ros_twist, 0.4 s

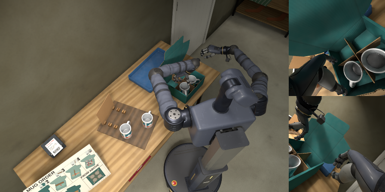R 683 -192 215, 26 51 -82, 36 74 57, 17, tips 15 31 125, 24 63 125, 6 63 125, -10 40 66, -21 39 60. L 503 27 159, -35 -2 -94, -64 -72 26, 90, tips 15 6 125, 24 -100 126, 6 -100 126, -10 -40 66, -22 -39 60. Base. Camera -395 408 1451, 54 -5 -84, -17 -98 -6

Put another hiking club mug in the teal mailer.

right_twist: {linear: {x: 0.000, y: 0.000, z: 0.000}, angular: {x: 0.00, y: 0.00, z: 0.00}}
right_gripper: {position: 0.017}
right_thumb: {thumb_x: 0.000, thumb_y: 0.000, thumb_z: 0.000}
right_index: {index_x: 0.000, index_y: 0.000, index_z: 0.000}
right_middle: {middle_x: 0.000, middle_y: 0.000, middle_z: 0.000}
right_ring: {ring_x: 0.000, ring_y: 0.000, ring_z: 0.000}
right_little: {little_x: 0.000, little_y: 0.000, little_z: 0.000}
left_twist: {linear: {x: -0.012, y: 0.045, z: 0.021}, angular: {x: -0.23, y: 0.04, z: -0.68}}
left_gripper: {position: 0.090}
left_thumb: {thumb_x: 0.000, thumb_y: 0.000, thumb_z: 0.000}
left_index: {index_x: 0.000, index_y: 0.000, index_z: 0.000}
left_middle: {middle_x: 0.000, middle_y: 0.000, middle_z: 0.000}
left_ring: {ring_x: 0.000, ring_y: 0.000, ring_z: 0.000}
left_little: {little_x: 0.000, little_y: 0.000, little_z: 0.000}
cmd_vel: {linear: {x: 0.000, y: 0.000}, angular: {z: 0.000}}
